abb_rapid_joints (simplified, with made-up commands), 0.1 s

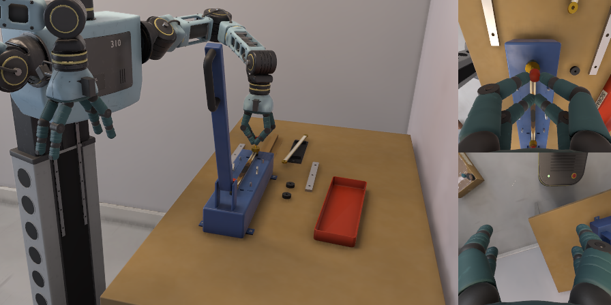R joints -3 120 23 132 -55 84 137, 329 -261 305, 0 0 -100, 0 100 0, 112, tips 19 -66 131, 19 66 131, -19 66 131, -19 -66 131. L joints 46 94 -57 128 -92 77 54, 350 351 130, 2 -6 -100, 94 33 0, 10, tips 19 13 130, 19 -13 131, -19 -5 131, -19 5 131. Torso joints 710. Base. Camera 1034 -813 640, -51 77 -38, 82 57 3
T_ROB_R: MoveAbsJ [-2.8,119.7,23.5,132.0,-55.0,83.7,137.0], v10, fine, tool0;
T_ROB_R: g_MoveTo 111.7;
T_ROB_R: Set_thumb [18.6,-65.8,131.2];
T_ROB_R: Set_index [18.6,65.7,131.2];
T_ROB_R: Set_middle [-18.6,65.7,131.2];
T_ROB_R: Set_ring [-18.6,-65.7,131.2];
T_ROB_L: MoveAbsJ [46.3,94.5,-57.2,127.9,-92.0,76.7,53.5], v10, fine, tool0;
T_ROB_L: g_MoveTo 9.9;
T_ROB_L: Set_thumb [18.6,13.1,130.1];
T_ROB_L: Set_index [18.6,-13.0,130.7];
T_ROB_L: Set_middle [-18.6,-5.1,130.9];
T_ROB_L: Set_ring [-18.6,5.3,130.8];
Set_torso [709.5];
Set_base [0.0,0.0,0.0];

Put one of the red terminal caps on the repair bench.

T_ROB_R: MoveAbsJ [-3.0,119.9,23.6,131.9,-55.0,83.7,137.0], v10, fine, tool0;
T_ROB_L: MoveAbsJ [48.1,89.2,-54.6,118.5,-91.1,81.8,48.2], v400, fine, tool0;
T_ROB_L: g_MoveTo 0.0;
T_ROB_L: Set_thumb [18.6,5.0,127.1];
T_ROB_L: Set_index [18.6,2.5,123.7];
T_ROB_L: Set_middle [-18.6,10.3,122.9];
T_ROB_L: Set_ring [-18.6,-10.1,122.8];
